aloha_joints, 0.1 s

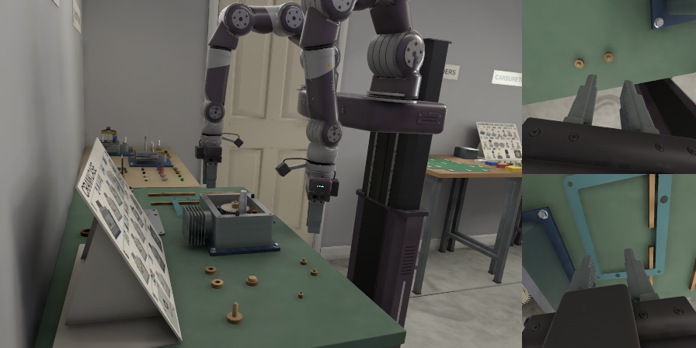R joints 0 52 34 90 -2 5 1, 402 -192 97, -1 0 -100, 1 -100 0, 40. L joints 9 24 75 95 0 -14 148, 244 218 101, 0 0 -100, -39 -92 0, 32. Torso joints 907. Base. Camera 699 1017 426, -35 -91 -23, -94 34 8
[0.159, 0.422, 1.309, 1.650, 0.003, -0.238, 2.577, 0.34, 0.006, 0.902, 0.585, 1.573, -0.033, 0.089, 0.019, 0.43, 0.907, 0.000, 0.000, 0.000]

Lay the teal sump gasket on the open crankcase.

[0.159, 0.422, 1.309, 1.650, 0.003, -0.238, 2.578, 0.34, -0.075, 0.997, 0.587, 1.496, -0.021, 0.067, 0.089, 0.43, 0.907, 0.000, 0.000, 0.000]
